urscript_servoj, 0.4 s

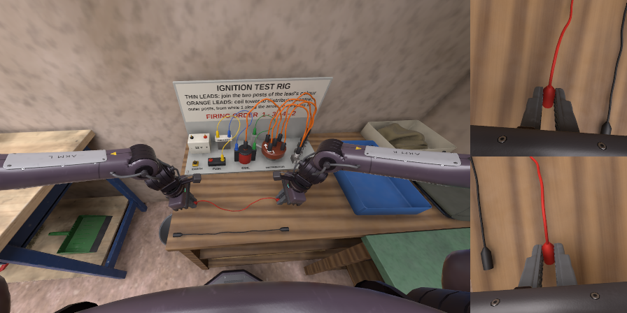R joints 97 61 -120 115 -53 2 -126, 413 -201 59, 3 27 -96, 100 -5 2, 13. L joints 100 50 -124 115 -49 1 -116, 418 144 60, 3 -27 -96, -100 -5 -2, 13. Torso joints 735. Base. Head -3 48. Camera 134 -5 644, 66 -4 -75, -6 -100 0
servoj([1.6976, 1.0658, -2.0933, 2.0130, -0.9298, 0.0277, -2.2002]) # right
rq_move(224) # right
servoj([1.7531, 0.8642, -2.1610, 2.0093, -0.8507, 0.0163, -2.0163]) # left
rq_move(224) # left
set_torso([0.735])
set_base([0.000, 0.000, 0.0000])
set_head([-0.0582, 0.8388])

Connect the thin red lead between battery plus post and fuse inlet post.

servoj([1.6295, 1.2005, -2.0065, 2.1144, -0.6712, -0.0598, -2.0075]) # right
rq_move(255) # right
servoj([1.7198, 1.0319, -2.0574, 1.9866, -0.6525, 0.0254, -1.9298]) # left
rq_move(255) # left
